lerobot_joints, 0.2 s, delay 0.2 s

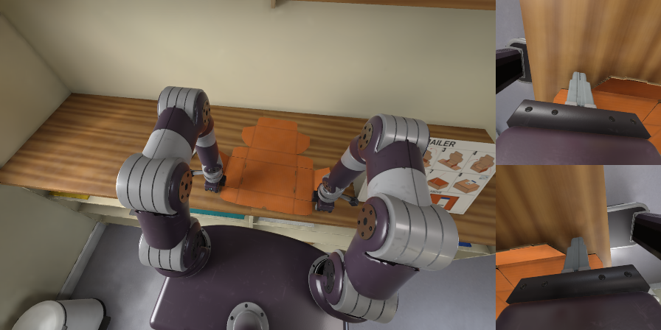R joints 2 25 49 102 -42 6 -51, 346 -214 13, 0 -7 -100, -100 -1 0, 0. L joints 4 24 50 103 -63 6 -30, 339 226 13, 1 9 -100, 100 2 1, 0. Torso joints 764. Base. Head 12 58. Camera 8 14 786, 52 11 -84, 21 -98 0
{"right_j1.pos": 1.8, "right_j2.pos": 24.9, "right_j3.pos": 48.6, "right_j4.pos": 101.7, "right_j5.pos": -41.9, "right_j6.pos": 6.2, "right_j7.pos": -50.9, "right_grip.pos": 0, "left_j1.pos": 3.8, "left_j2.pos": 23.8, "left_j3.pos": 49.7, "left_j4.pos": 103.0, "left_j5.pos": -63.0, "left_j6.pos": 5.5, "left_j7.pos": -29.9, "left_grip.pos": 0, "t1.pos": 763.8, "forward.pos": 0.0, "left.pos": 0.0, "turn_left.pos": 0.0, "pan.pos": 11.8, "tilt.pos": 57.7}

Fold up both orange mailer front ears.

{"right_j1.pos": -1.9, "right_j2.pos": 25.0, "right_j3.pos": 48.9, "right_j4.pos": 101.5, "right_j5.pos": -40.1, "right_j6.pos": 6.3, "right_j7.pos": -49.1, "right_grip.pos": 0, "left_j1.pos": 0.2, "left_j2.pos": 23.7, "left_j3.pos": 50.3, "left_j4.pos": 102.8, "left_j5.pos": -61.4, "left_j6.pos": 5.5, "left_j7.pos": -28.2, "left_grip.pos": 5, "t1.pos": 762.5, "forward.pos": 0.1, "left.pos": 0.2, "turn_left.pos": 0.0, "pan.pos": 11.8, "tilt.pos": 57.7}
